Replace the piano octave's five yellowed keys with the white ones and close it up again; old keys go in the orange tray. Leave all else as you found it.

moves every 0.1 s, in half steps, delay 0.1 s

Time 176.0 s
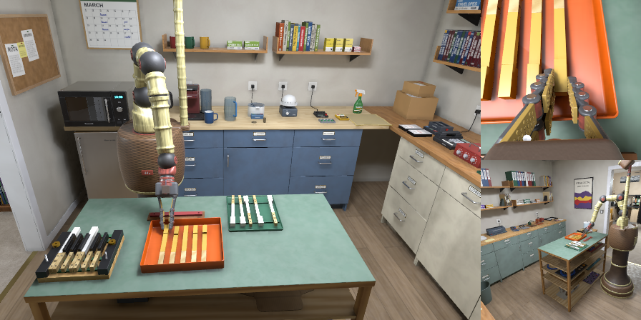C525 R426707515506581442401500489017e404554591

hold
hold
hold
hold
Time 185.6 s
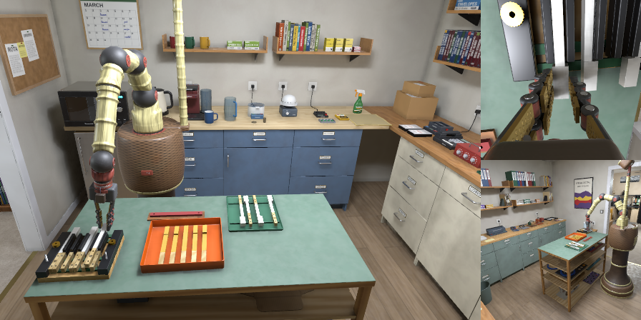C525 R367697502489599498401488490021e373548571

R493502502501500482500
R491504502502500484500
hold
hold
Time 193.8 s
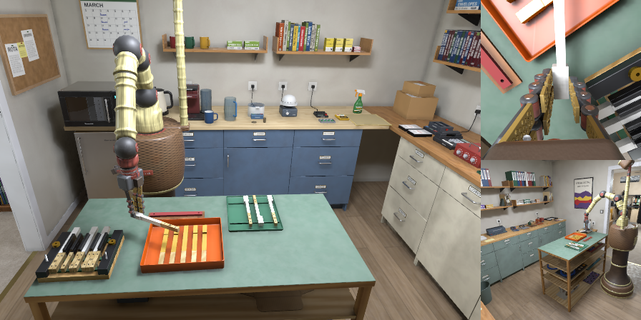C525 R390686509501600500447501415021e381538578

R358486472499576502500
R358490472499576502500
R360492473499576502500
R372500476499570502500
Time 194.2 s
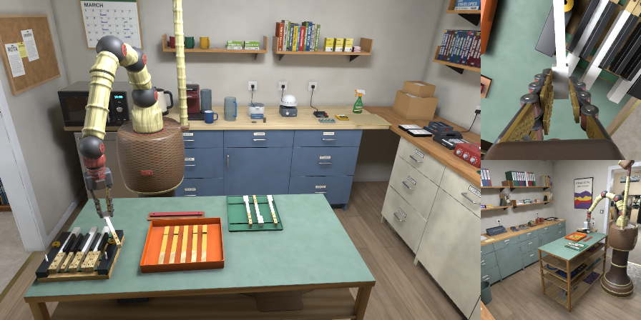C525 R361684503501600500411501455021e366539576

R387508480499560502500
R419516485499544502500
R449524488499528502500
R478528496499514504500
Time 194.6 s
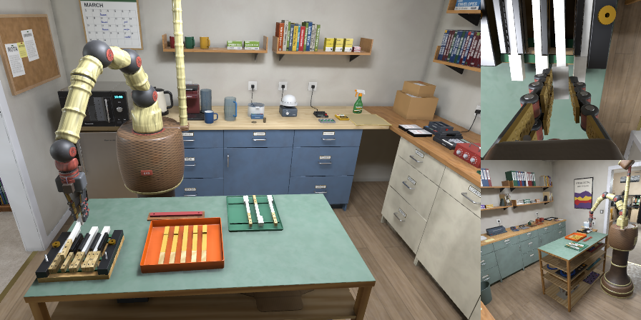C525 R343688500501600500401501487021e356544573

R496524499
R503512503
hold
R501496502
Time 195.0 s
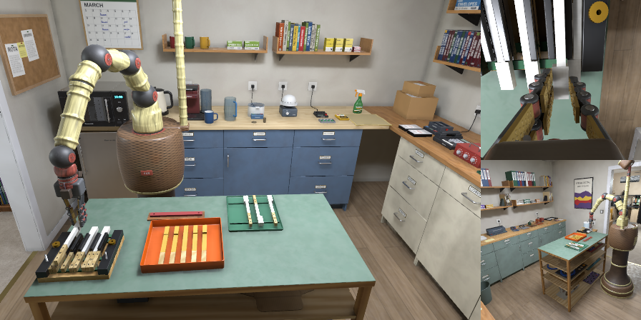C525 R342691500500600500401500489021e356547572

hold
hold
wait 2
R504496501
hold
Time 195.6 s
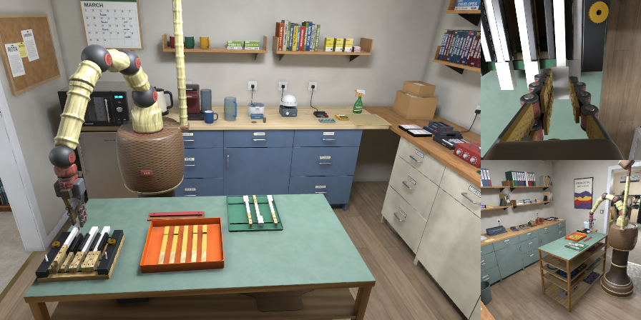C525 R342691500500600500401500489021e356547572

hold
hold
R499502504501500490500
R497508503501502482500
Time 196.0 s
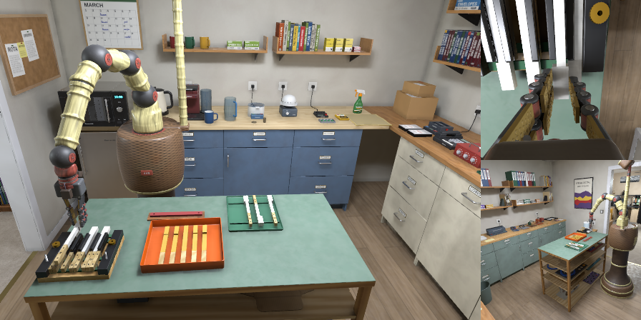C525 R342691499500600500401500489021e355547571

R495512505501502480500
R497512503500500484500
R499510502501500490500
R501508502
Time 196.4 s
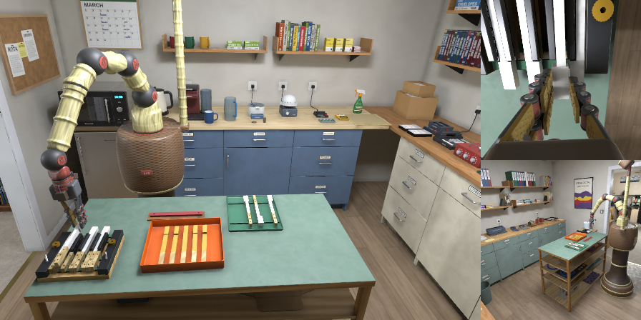C525 R341694500513599501401513490021e350551570

R503504503
R501502502
R501502504
R499500504
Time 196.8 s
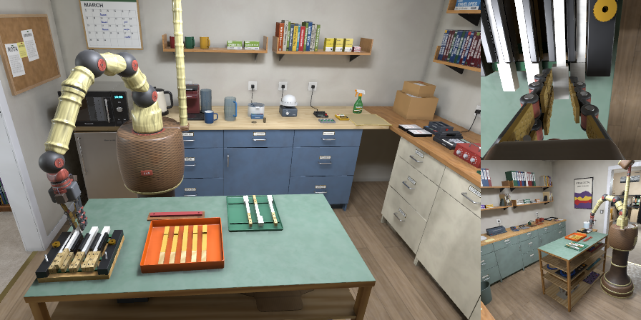C525 R342696500514599501401514490021e350552570

R499500502499498502500
R499500502499498504500
R503500503497498510500
R507502504498500516500
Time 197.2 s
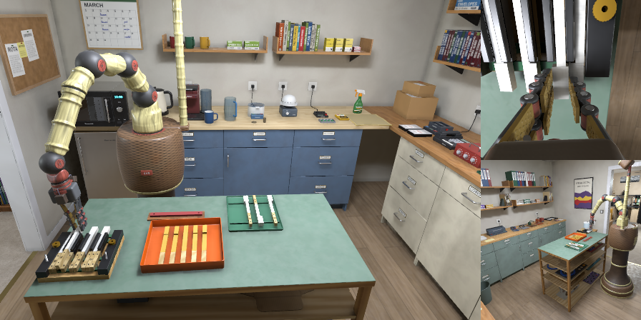C525 R341697500512599501401512489021e351552569

R508500502497500518500
R508500502498500516500
hold
hold
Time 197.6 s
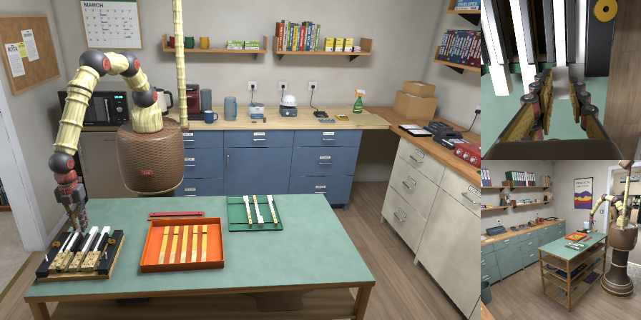C525 R342698500501600500401501489021e355551569

hold
hold
hold
R501500502500500500510
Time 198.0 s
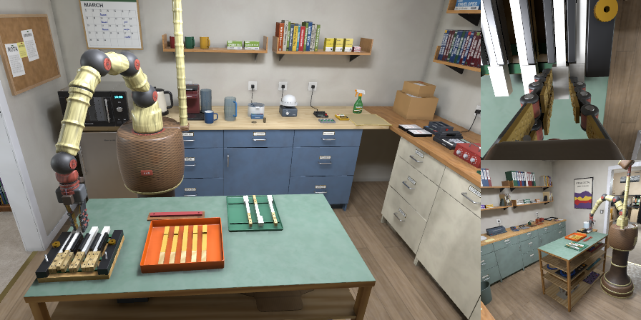C525 R342698500501600500401501489021e355551569

R501500502500500500505
hold
hold
hold
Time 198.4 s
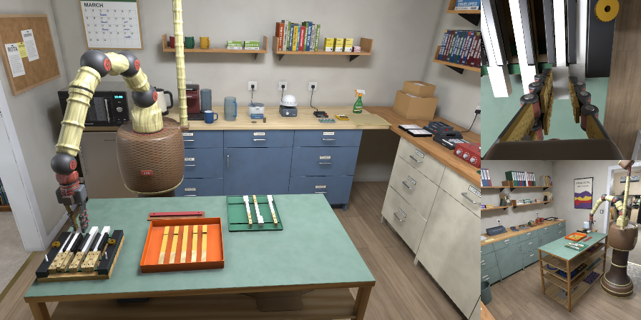C525 R342699500501600500401501489023e355551569

hold
hold
hold
R505484503
R514468508500500500504
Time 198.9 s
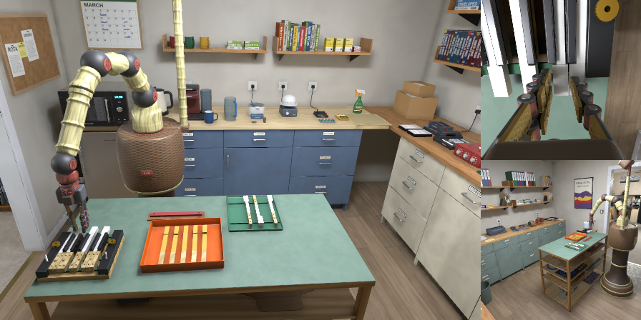C525 R342698500501600500401501489026e355551569

R537460518
R564462532
R595476546
R618486554
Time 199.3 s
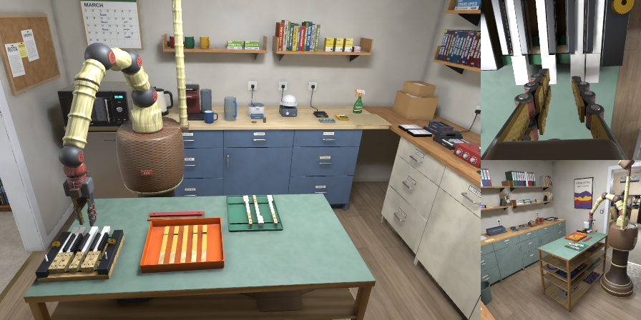C525 R354691505501600499401501489030e362543574

R629494561
R630496562
R630496562
R630496562
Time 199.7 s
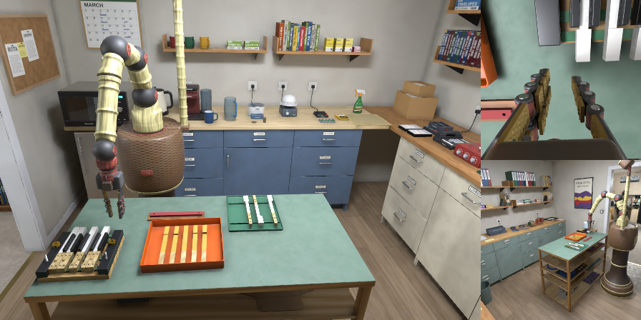C525 R381691517500600499401500489030e377538580

R630496562
R630496562501502498500
R630498564
R629496561
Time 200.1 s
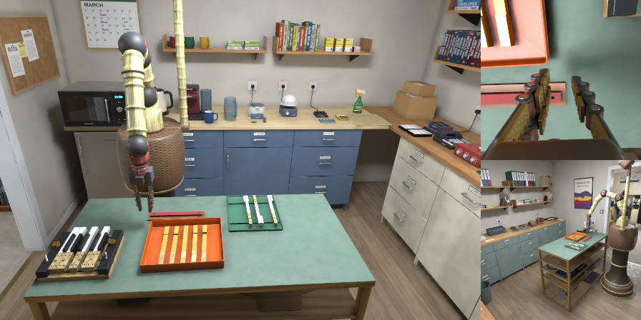C525 R408691530500600499401500490030e392535586

R629498561
R629496561501500498500
R630496562
R630496562
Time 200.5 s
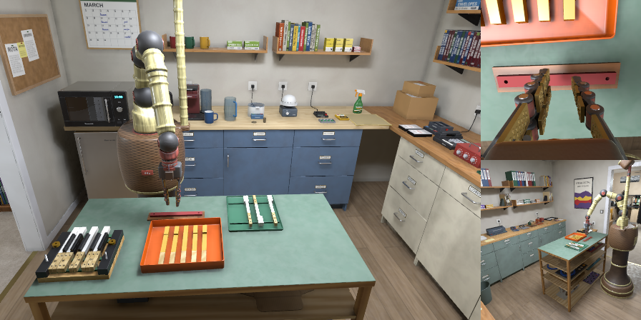C525 R435691542500600499401500490030e407534593

R630496562502500499500
R629496561
R631496560
R631498560
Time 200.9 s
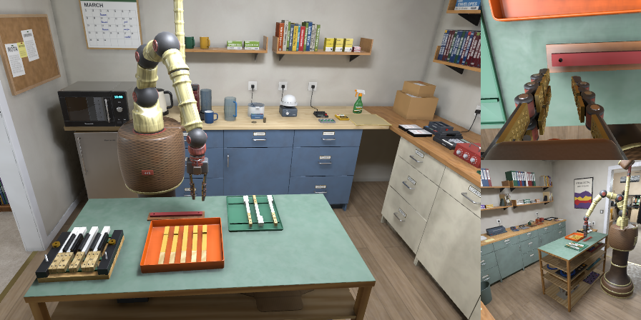C525 R461691554499600500401499490030e422536600

R631498560
R631496560
R630496562501502498500
R627498559
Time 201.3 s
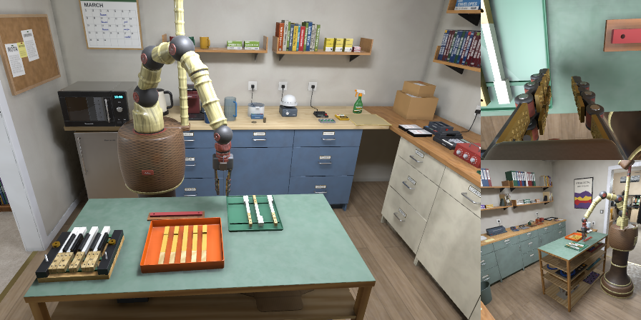C525 R488691567499600500401499490030e436540608

R612504553
R592512543
R561520529
R533522517
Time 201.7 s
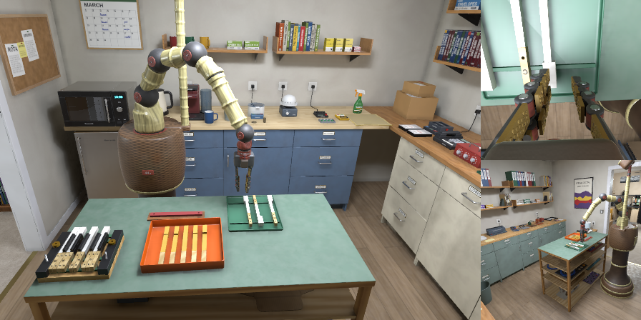C525 R508693575499600500400499490030e447547612

R511514507
hold
hold
hold
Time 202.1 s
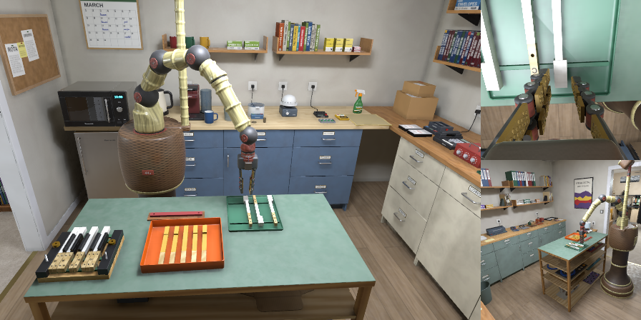C525 R510696576500600500400500490030e449549612

hold
hold
R496496501
hold
hold
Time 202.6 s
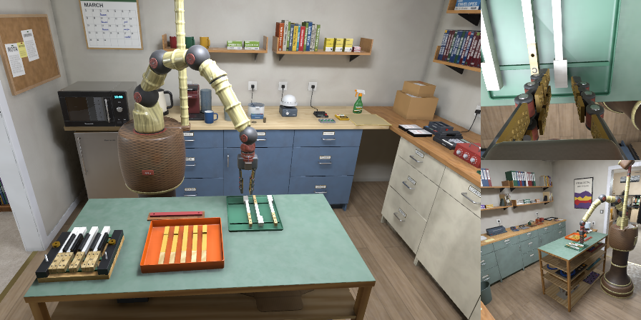C525 R510696576500600500400500490030e448548612

hold
hold
R497510503
R497522503
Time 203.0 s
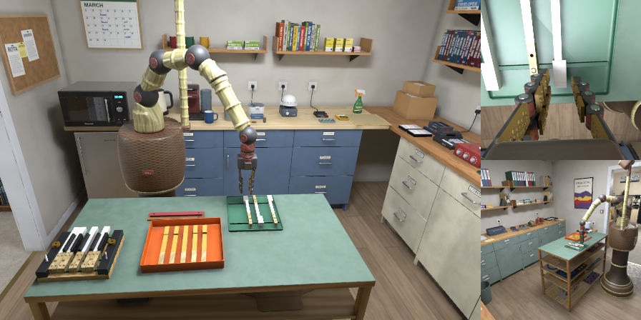C525 R510696576500600500400500490030e449549612

R497534503
R501532502
R499528504
R497518503498500499485
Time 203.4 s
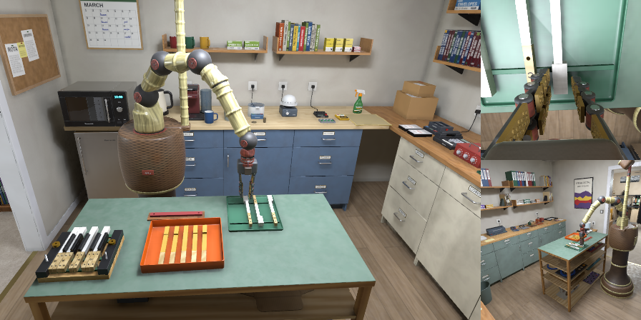C525 R510704576500600500400500490030e451554611

R498508501
hold
hold
R498496501
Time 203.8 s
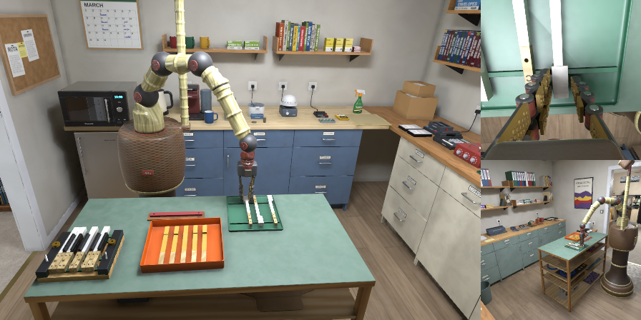C525 R510705576500600500400500490022e452555611

hold
hold
hold
R497496503500498500490
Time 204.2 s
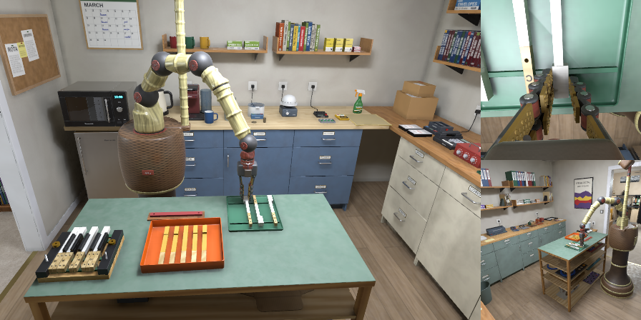C525 R510705576500600500400500490021e452555611

hold
R498496501500500500500
hold
hold
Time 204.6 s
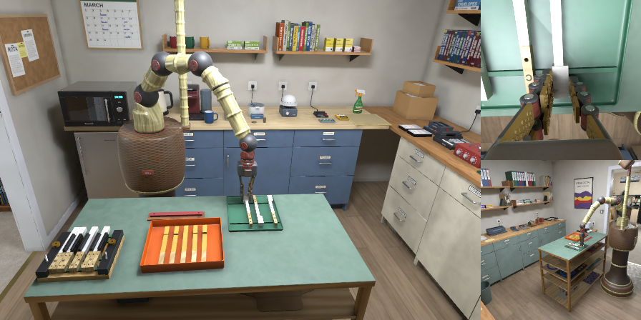C525 R510705576500600500400500490021e452555611

R496480501
R490464497
R472452488
R446452479
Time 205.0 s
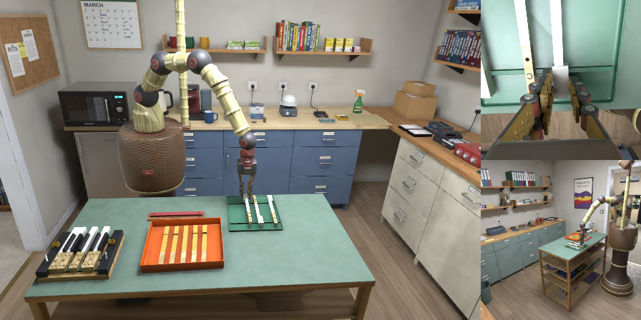C525 R508700575500600500401500490021e449551611

R416462465
R395470451
R380480445
R374482444
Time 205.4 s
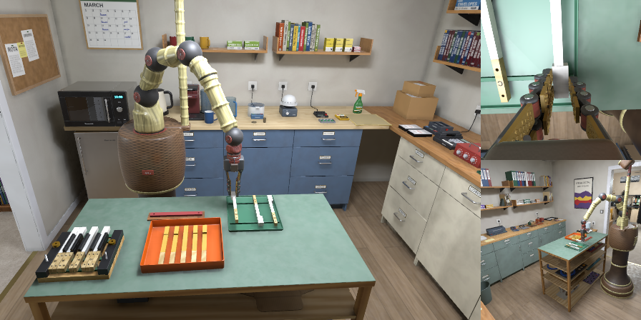C525 R488694566501600500400501490021e437542606

R372484443
R370484443
R372484443
R372482443
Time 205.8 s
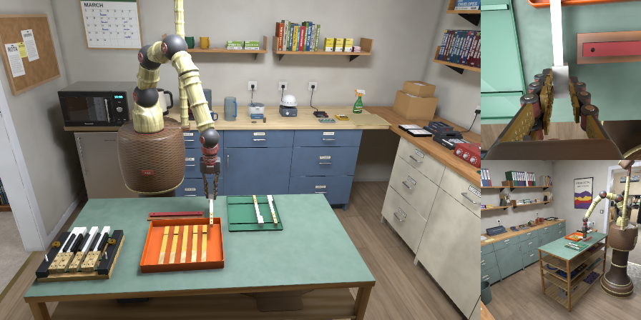C525 R462692554501600500400501490021e422536599

R372482443499500502500
R370484443
R371484441499498502500
R371484441
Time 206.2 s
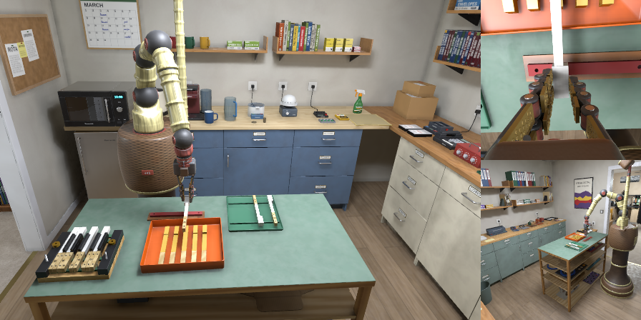C525 R436689542501600500401501490021e407533593

R373484441
R373484441
R373484441499500502500
R371484441
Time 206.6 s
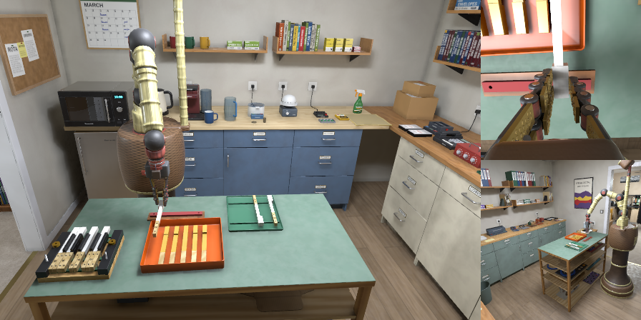C525 R410686530501600501401501489021e393532588

R371486441
R371486441
R371490441
R371492441
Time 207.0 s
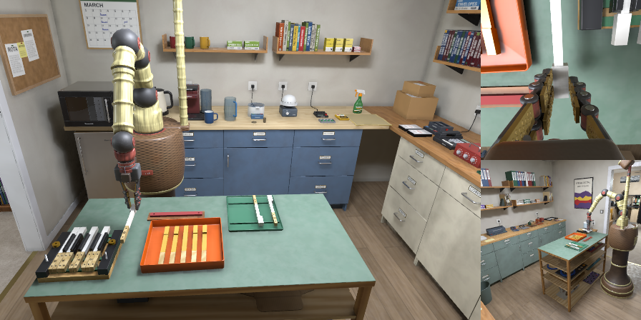C525 R384684518501600501401501489021e378533583

R371496439
R373498439
R382502446
R397508452
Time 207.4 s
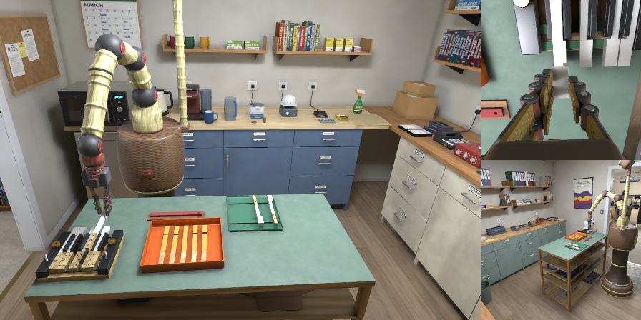C525 R359684506501600501401501489021e365539577

R426518468
R454526479
R482526491
R497522497
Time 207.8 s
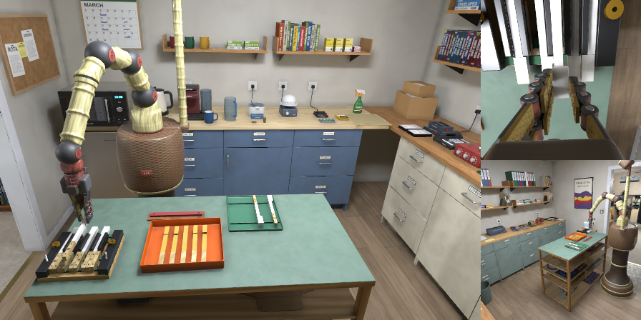C525 R347689501500600501401500489021e359545573

R502512501498500499500
R501504502
hold
hold
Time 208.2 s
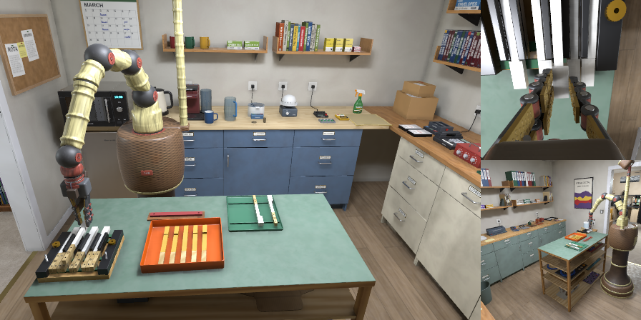C525 R348692500500600500401500489021e359546572

hold
hold
R504496501
hold
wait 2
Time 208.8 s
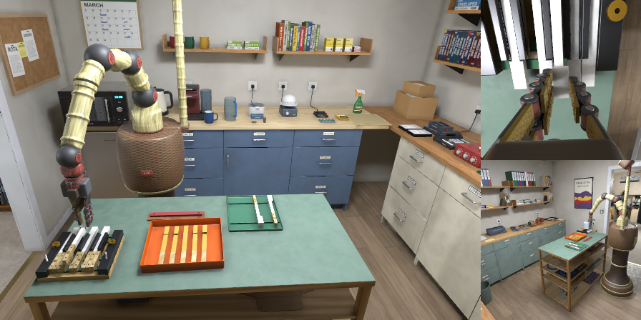C525 R348692500500600500401500489021e359546572

R503500503499500510500
R505506503497498518500
R507510504497498520500
R505510503498498516500
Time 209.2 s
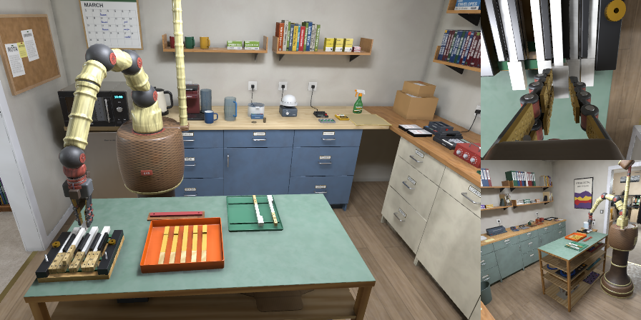C525 R348693500493600499401493489021e363546571

R503510505
R501508502499500504500
R499506502
R499502502
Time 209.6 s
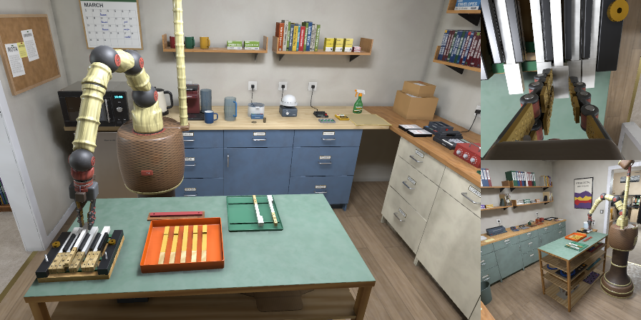C525 R349695500487599499402487489021e364548571

R501502502
R503500503500502500500
R503500503
R503500503499502496500
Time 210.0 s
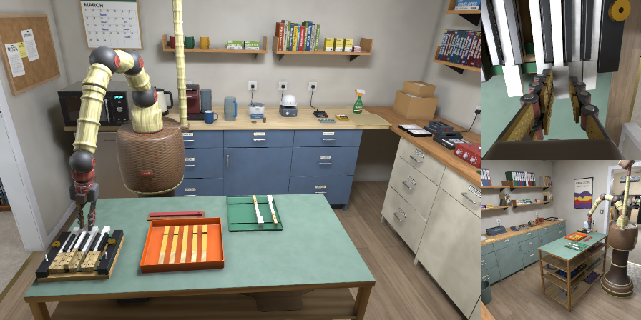C525 R349696501487599499401487490021e365549570

R499500502501500490500
R496502501500500484500
R494504500502498484500
R495504503502498486500
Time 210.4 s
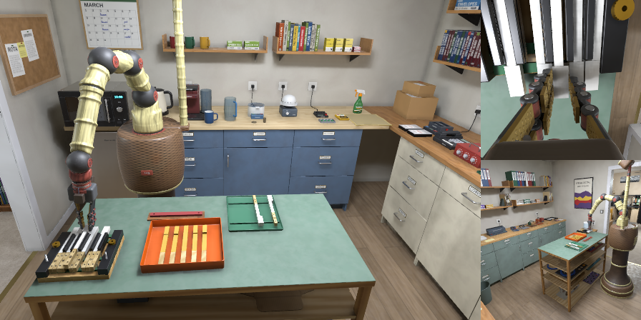C525 R349697500495600499401495490021e361550570

R498500501500500492500
hold
hold
hold
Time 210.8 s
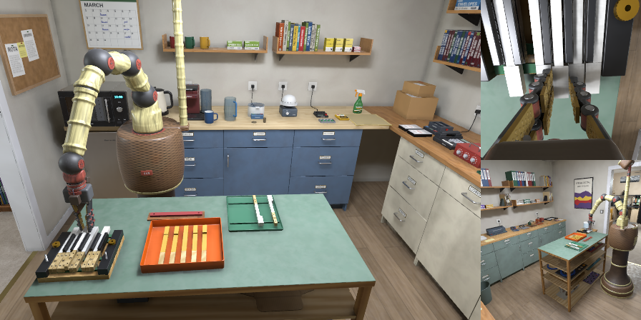C525 R348698500500600500401500489021e359550569

hold
R499498502500500500510
R499500502500500500505
hold
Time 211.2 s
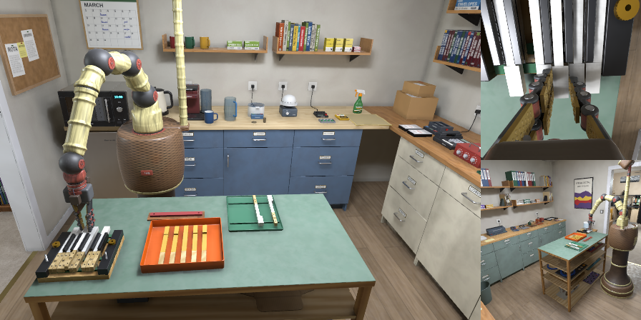C525 R348698500500600500401500490021e359550569

hold
hold
hold
hold
hold
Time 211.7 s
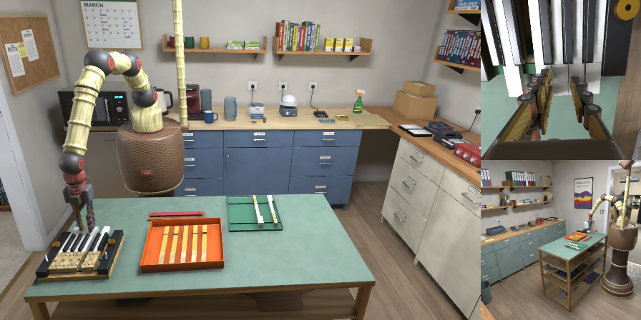C525 R348698500499600500401500490026e359550569

R505482503500498500500
R515468504500492500504
R539458508500480500500
R566464516500468500500
R600476521500452500500
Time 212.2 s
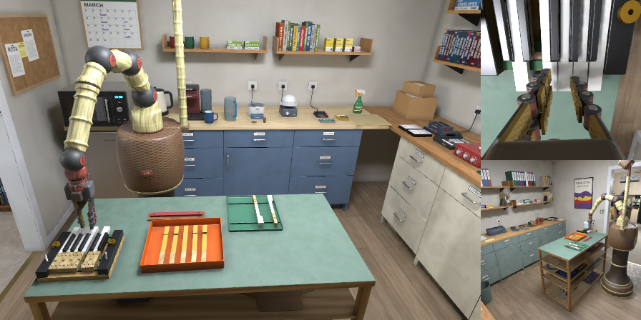C525 R353693501500600500402500480026e363545572

R624486525500438500500
R635494528500432500500
R638496527501430498500
R640496527501428498500
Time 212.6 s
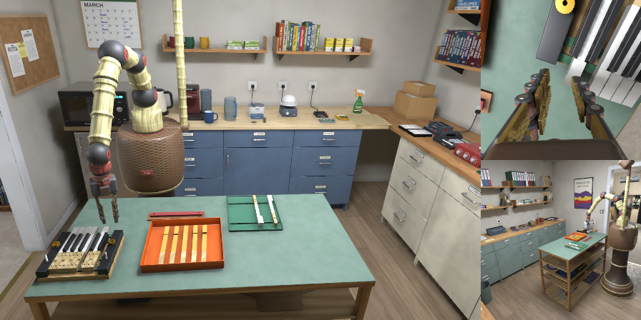C525 R378691506499600500419499441030e378542575

R640496527501428498500
R637496528501430498500
R637496528501430498500
R637496528501428496500
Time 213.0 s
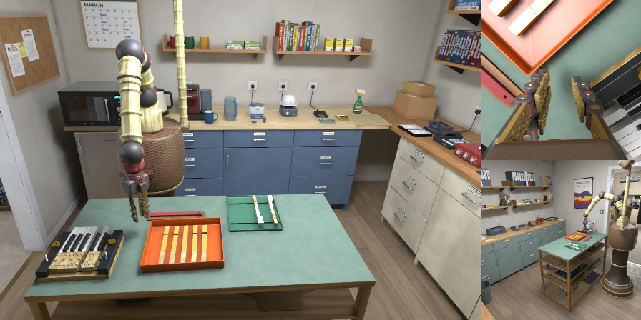C525 R407691511499600499458499409030e394541578

R637496528501428496500
R636496526501430498500
R636496524501430498500
R638496527501430498500
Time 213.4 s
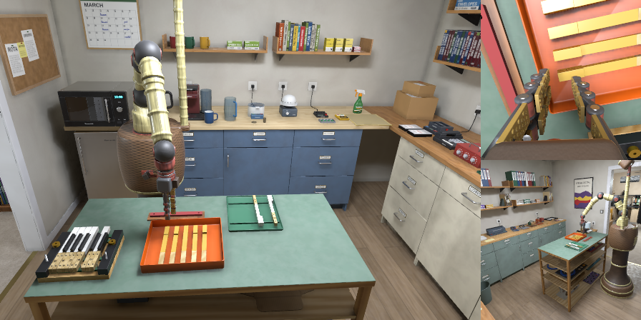C525 R436691516499600499507500400030e410544581

R637496528501428496500
R638494527501428496500
R636496526501430498500
R636496526501430498500
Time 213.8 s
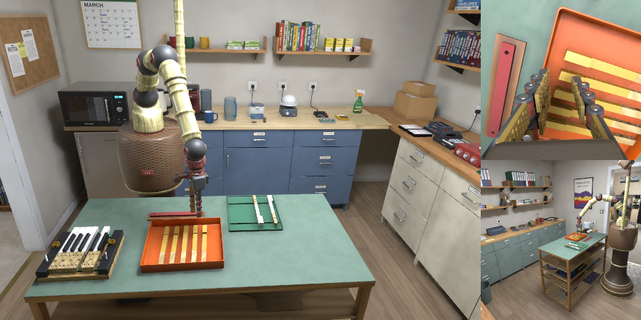C525 R465690522499600500555500416030e425549585

R636496526501430498500
R636496526501430496500
R635496528501430496500
R635496528501430496500
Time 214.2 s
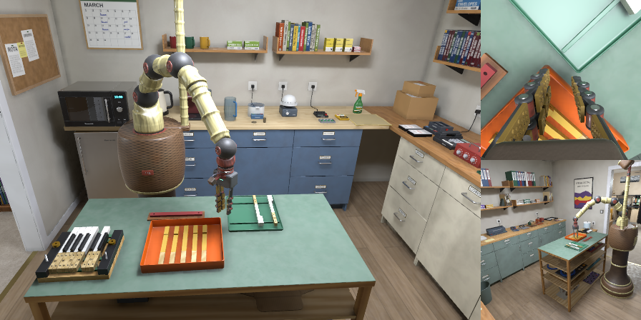C525 R493690527499600500588501453030e439557588

R633498527501430498500
R616504523499438498500
R594512519499450498500
R558518514501468496500
